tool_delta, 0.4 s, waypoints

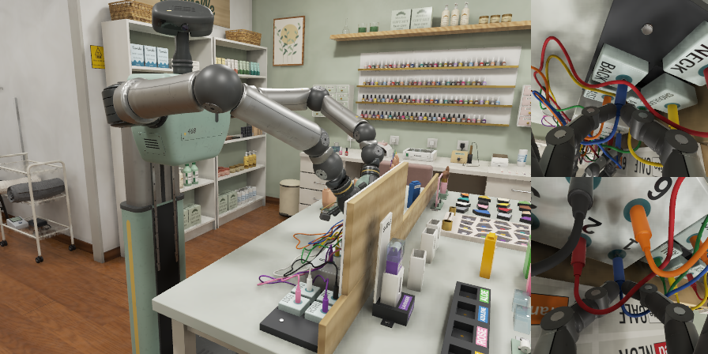R 298 370 962, 58 80 15, -18 -5 98, 1, tips 0 -9 144, 23 101 131, 0 9 146, -23 101 131. L 330 396 1126, -19 80 -57, 97 8 -21, 1, tips 0 9 145, 23 -99 132, 0 -10 146, -23 -96 135. Base. Camera 1323, 0 23 97, 100 -1 0

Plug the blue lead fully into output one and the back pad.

R511499509500500500499t500516492i500488509m500476487r500490508 L510499509500500500499t500484492i500510508m500525487r500506505 B500500500
